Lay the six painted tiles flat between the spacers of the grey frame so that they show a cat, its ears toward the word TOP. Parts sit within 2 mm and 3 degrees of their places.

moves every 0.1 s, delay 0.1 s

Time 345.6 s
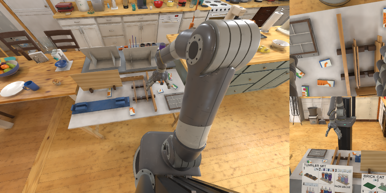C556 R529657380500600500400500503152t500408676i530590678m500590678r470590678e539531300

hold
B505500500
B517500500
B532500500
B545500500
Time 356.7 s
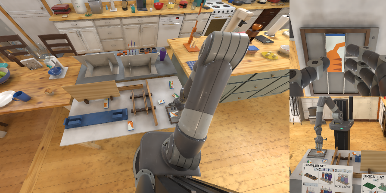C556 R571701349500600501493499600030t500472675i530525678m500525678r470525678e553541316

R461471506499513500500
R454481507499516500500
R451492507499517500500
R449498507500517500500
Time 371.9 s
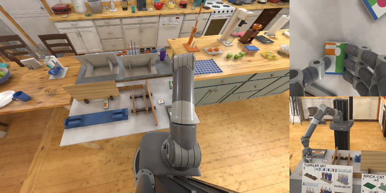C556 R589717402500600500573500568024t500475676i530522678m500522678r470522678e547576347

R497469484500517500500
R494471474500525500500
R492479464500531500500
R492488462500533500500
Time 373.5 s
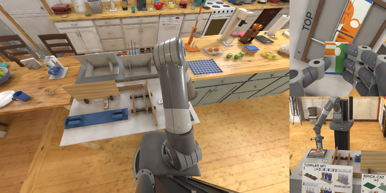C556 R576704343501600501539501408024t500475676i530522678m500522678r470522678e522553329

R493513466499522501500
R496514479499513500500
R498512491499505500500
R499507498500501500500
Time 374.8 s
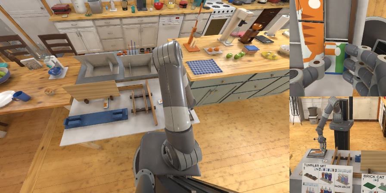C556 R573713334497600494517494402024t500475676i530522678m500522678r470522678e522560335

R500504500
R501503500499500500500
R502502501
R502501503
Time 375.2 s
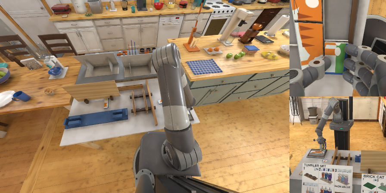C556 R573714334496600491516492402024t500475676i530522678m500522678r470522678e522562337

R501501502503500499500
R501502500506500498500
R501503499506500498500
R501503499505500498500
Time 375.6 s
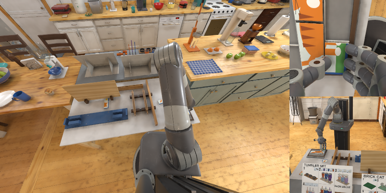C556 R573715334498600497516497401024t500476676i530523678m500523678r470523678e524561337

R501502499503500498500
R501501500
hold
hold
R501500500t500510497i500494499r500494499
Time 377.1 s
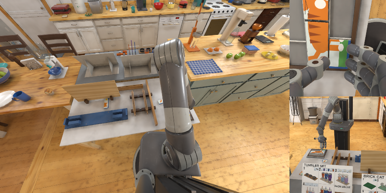C556 R571708337500600500517500401029t500473676i530525678m500525678r470525678e521553329

R479485538500497500500
R476492544500496500500
R475497545500496500500
R475499544500497500500
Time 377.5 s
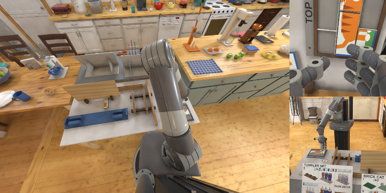C556 R561703356500600500522500402030t500473676i530525678m500525678r470525678e509555326

R475500544500497500500
R476502544500496500500
R476504543501496500500
R479507538
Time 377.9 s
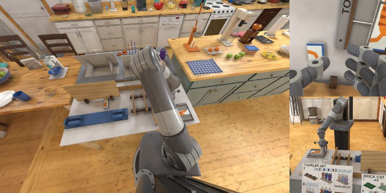C556 R552704373501600499527499404030t500472676i530525678m500525678r470525678e502561328

R483510530501498501500
R491512517
R498511507
hold
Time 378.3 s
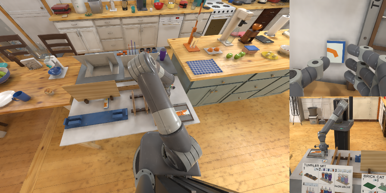C556 R545709384500600500529500404030t500472676i530525678m500525678r470525678e498570332

R500501500
R500500499500500500500
hold
R500502500t500498500i500502500m500502500r500502500
R499512500
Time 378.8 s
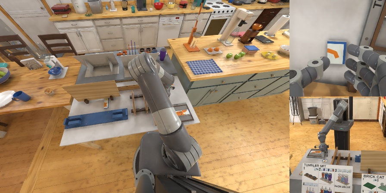C556 R545709384500600500529500404030t500472676i530525678m500525678r470525678e498570332

R498521500
R499520500
R500515500
R500509500
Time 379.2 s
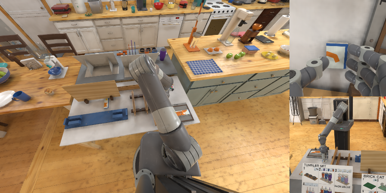C556 R545716383500600500529500404033t500471676i530527678m500527678r470527678e499574335

R500506500
R500503500
hold
hold
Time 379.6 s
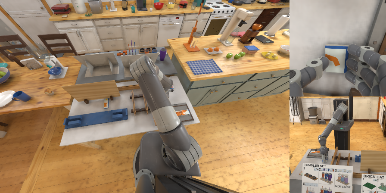C556 R545719384500600500529500404033t500471676i530527678m500527678r470527678e499576337

Rt500504500i500496500m500496500r500496500
Rt500507500i500494500m500494500r500494500
Rt500504499i500498499m500498499r500498499
Rt500506498i500497499m500496499r500496499
Rt500506498i500496499m500496499r500496499
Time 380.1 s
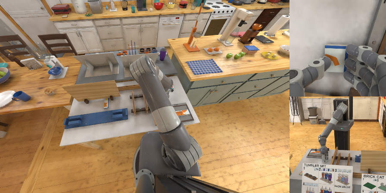C556 R545719384500600500529500404025t500476675i530524677m500524678r470524678e499576337

hold
Rt500507498m500496499r500496499
Ri500496499r500496499
Rt500508498m500496499
Rt500509497i500495499m500495499r500495499
Rt500510497
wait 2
R500495500
R500489499500498500500
R502483498500488500500
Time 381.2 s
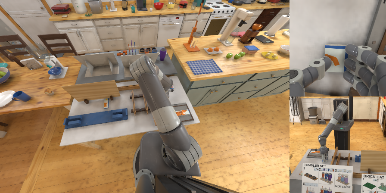C556 R545717383500600500529500404024t500476675i530523678m500523678r470523678e499574335

R504481496500477500500
R506483495500470500500
R507485493500466500500
R508487492499464500500
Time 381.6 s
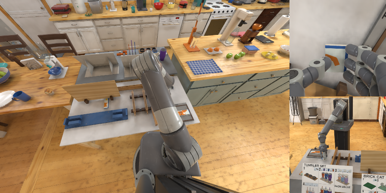C556 R547710382500600500562500422024t500476675i530523678m500523678r470523678e506564332

R508490491499463500500
R508493491500463500500
R509494491500464500500
R509495491499464500500
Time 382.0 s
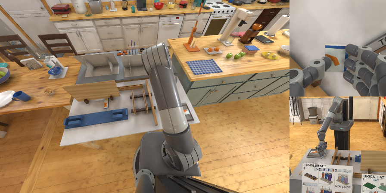C556 R550706378500600500595500468024t500476675i530523678m500523678r470523678e516557330

R509497491499464501500
R509498491500464501500
R510498491500464500500
R509499490500464500500
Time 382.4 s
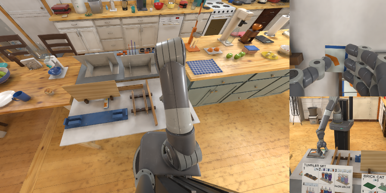C556 R554705374500600500597500523024t500476675i530523678m500523678r470523678e527552329

R508500490500464500500
R510500490500464500500
R510500490499464500500
R510500490499464501500
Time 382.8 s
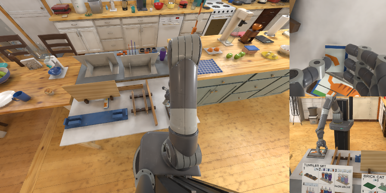C556 R559705369500600500570500572024t500476675i530523678m500523678r470523678e537549327

R510501489500464501500
R511502488500464500500
R511503488500464500500
R511505489500468500500
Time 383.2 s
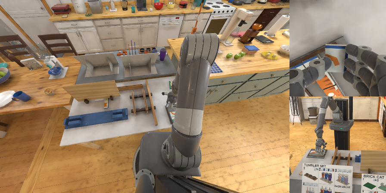C556 R563705364500600500520500598024t500476675i530523678m500523678r470523678e548547325

R511507490500474500500
R507509493500483500500
R503510496500492500500
R501506498
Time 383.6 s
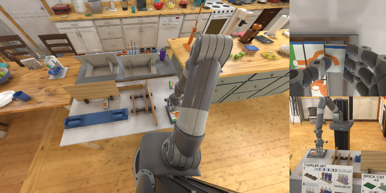C556 R567709361500600500486500599024t500476675i530523678m500523678r470523678e554549326

R500502499500499500500
hold
hold
R500504500503500499500
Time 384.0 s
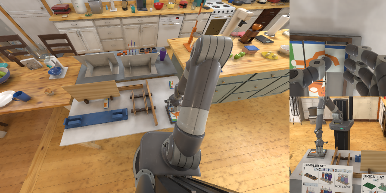C556 R567710360500600500484500599024t500476675i530523678m500523678r470523678e554549326

R500507499506500497500
R500508498506500497500
R499507498505500498500
R500505499
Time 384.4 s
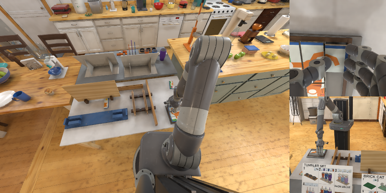C556 R567713360504600507483493598024t500476675i530523678m500523678r470523678e555550327

R500504499
R499502499
R498501498
R499501498497500501500
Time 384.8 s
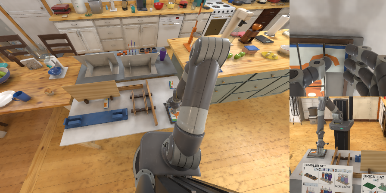C556 R567715360504600509484492598024t500476675i530523678m500523678r470523678e555551328

R500502500495500502500
R500503501494500503500
R501502501495500503500
R500502501497500502500
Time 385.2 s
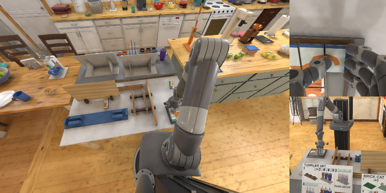C556 R567716360501600502484498599024t500476675i530523678m500523678r470523678e556553329

R500501500
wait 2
Rt500509497
R500500501t500504499i500497499m500497499r500497499
Rt500499500i500501500m500501500r500500499
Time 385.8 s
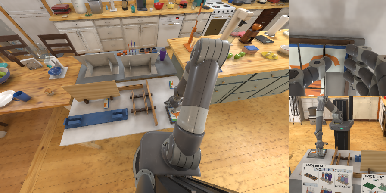C556 R567716360500600501484499599024t500476675i530523678m500523678r470523678e557553329

R500499500t500497501i500502500r500502500
Rm500502500
R500497500
R500493500t500499500
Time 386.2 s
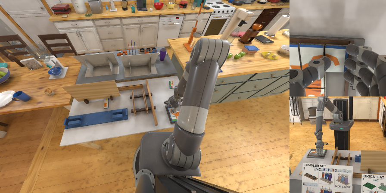C556 R567715360500600500484500599026t500474676i530524678m500524678r470524678e557553329

R500487500
R497475500500497500500
R491465501500495500500
R480461502499493500500
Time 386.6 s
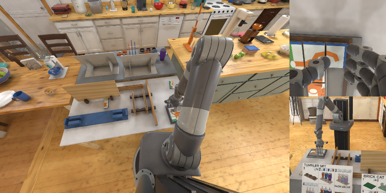C556 R566707360500600501481499598028t500473676i530525678m500525678r470525678e553545321

R468463503499491500500
R457473504499490500500
R449484504499489500500
R446493504500488500500e471497496
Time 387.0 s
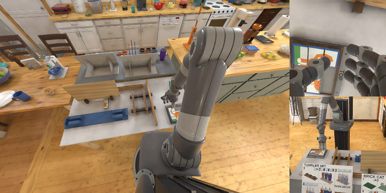C556 R550693362500600500468500595028t500473676i530525678m500525678r470525678e542538313

R445498505500487500500
R445500504500486500500
R446500504500486500500
R446500504500485501500
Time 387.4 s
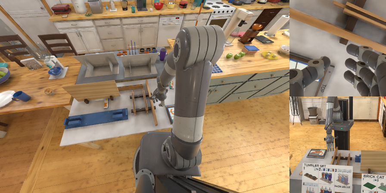C556 R526692363500600500449500586028t500473676i530525678m500525678r470525678e530538313

R445500505500485501500
R445500504500485500500
R446500504500484500500
R446500504500484501500
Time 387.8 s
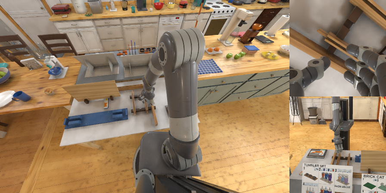C556 R505692365500600500433500574028t500473676i530525678m500525678r470525678e523540314

R446500505500484501500
R446500504500484501500
R445500503500484501500
R445499504500484500500
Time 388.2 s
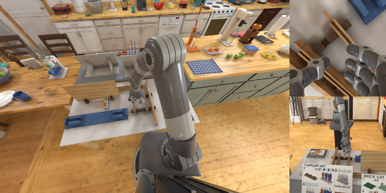C556 R478692367500600499415500552028t500473676i530525678m500525678r470525678e511546317

R446499505501484500500
R446500504501484501500
R446500504500484501500
R446500504500485501500
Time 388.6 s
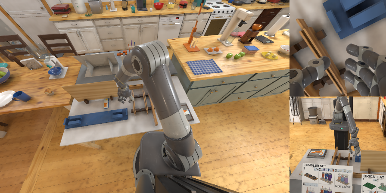C556 R453692369500600500404500530028t500473676i530525678m500525678r470525678e501554320

R446500504500486500500
R446500504501486500500
R446500505501487501500
R446501504500488501500
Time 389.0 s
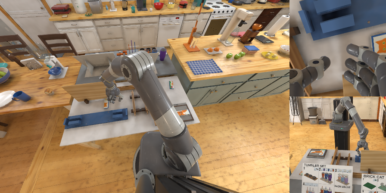C556 R429692371501600500400501508028t500473676i530525678m500525678r470525678e489565322

R446504504500488501500
R449512504501489501500
R454520504501490501500
R466529503501492501500
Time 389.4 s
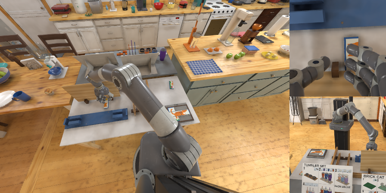C556 R408694372500600499400500492028t500473676i530525678m500525678r470525678e480578324

R481534501501494501500
R492528500
R498517501501499501500
R501507501
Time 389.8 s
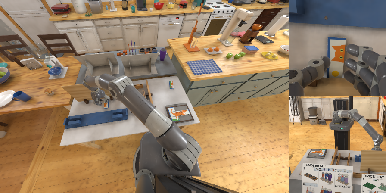C556 R398708373500600500401500483028t500473676i530525678m500525678r470525678e472595324

hold
hold
hold
R500513506t500497500i500503500m500503500r500503500
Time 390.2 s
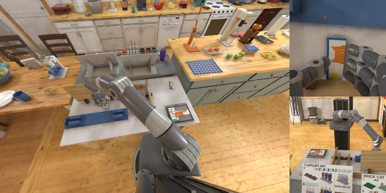C556 R398709373500600500402500483028t500473676i530525678m500525678r470525678e472595324

R501524510499500500500
R501524508i500502500
R500515503
R500508499
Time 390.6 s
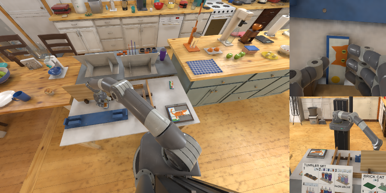C556 R399717376500600499402500483033t500471676i530527678m500527678r470527678e471603326

R500506499
hold
hold
Rt500504500i500495500m500496500r500496500
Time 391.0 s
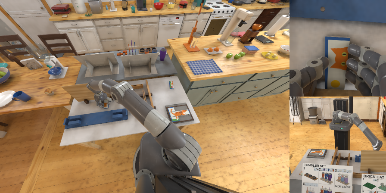C556 R398719376500600499402500483034t500471676i530527678m500528678r470528678e470605326

Rt500505500i500494500m500489500r500489500
Rt500505500m500494500r500494500
Rt500506500i500494500m500494500r500494500
R501502500500501500500t500505500i500494500m500499500r500495500
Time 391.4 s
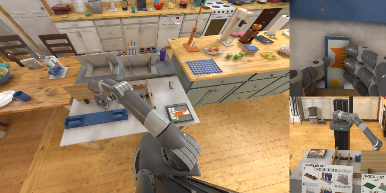C556 R398719376500600499402500482024t500474676i530522678m500521678r470522678e471605326

Rt500503499i500499499m500498499r500498499
Rt500507497i500497498m500495498r500496498
Rt500512495i500494497m500493497r500494497
Rr500493498
hold
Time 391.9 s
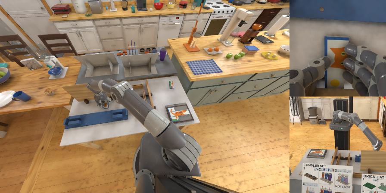C556 R398719376500600500401500483024t500475676i530521678m500521678r470521678e471605326

hold
R502502498
R502502495
R503501491
R503501488
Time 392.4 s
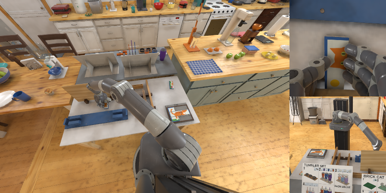C556 R399719374500600500401500483024t500475676i530521678m500521678r470521678e471602326

R502501489
R501500492
R501497495
R501492497
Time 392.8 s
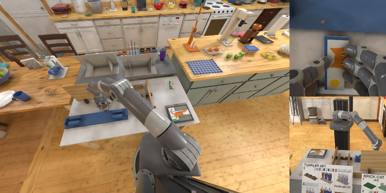C556 R399719370500600500401500483024t500475676i530521678m500521678r470521678e471599325

R500485498
R500482498
R501482499
R502482500
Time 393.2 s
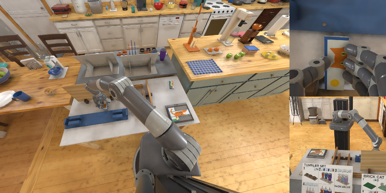C556 R399713370500600500401500483024t500475676i530521678m500521678r470521678e472595324

R507474500
R513464500500501500500
R528461499500508500500
R542466499500516500500
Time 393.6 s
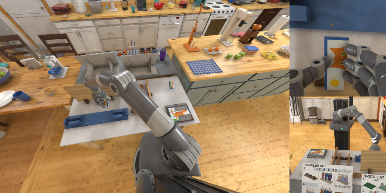C556 R406698369499600500401499488024t500475676i530521678m500521678r470521678e478579323

R552478499500522499500
R557490498499527499500e525462491
R559497498499531499500
R560499499499533499500
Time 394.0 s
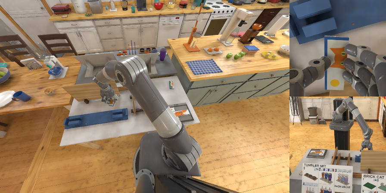C556 R430692369499600500404499528024t500475676i530521678m500521678r470521678e490561319

R560500498499536499500
R559500498499538499500
R557499498500539499500
R556499498500540499500
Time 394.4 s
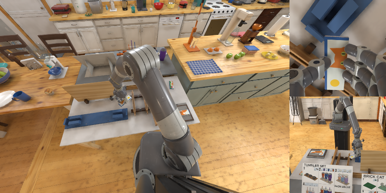C556 R456692368499600500435500576024t500475676i530521678m500521678r470521678e499551315

R555500498499541499500
R554500499499541499500
R552500499500540499500
R551499498500540499500
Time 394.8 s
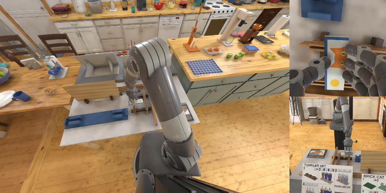C556 R480693367500600500494500600024t500475676i530521678m500521678r470521678e506545312

R551499498500540500500
R550500499500540500500
R550500498499540499500
R549500498499541499500
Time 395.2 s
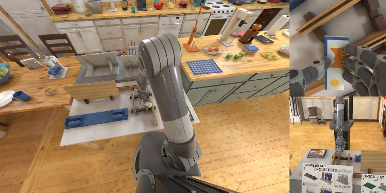C556 R500693367499600500547501588024t500475676i530521678m500521678r470521678e510543311

R550500498500540499500
R550499499500540499500
R550499498500540499500
R550500498499540499500e505502505
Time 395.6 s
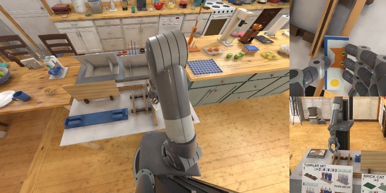C556 R522692366499600500590501543024t500475676i530521678m500521678r470521678e515541312

R552500499500540499500e505504508
R553500499500540499500
R555500498500540499500
R556500498500540499500
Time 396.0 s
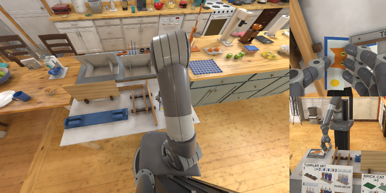C556 R549693366500600500597500474024t500475676i530521678m500521678r470521678e520543316

R557500498500540500500
R558500498500539499500
R559501498500536499500
R558503498500534499500
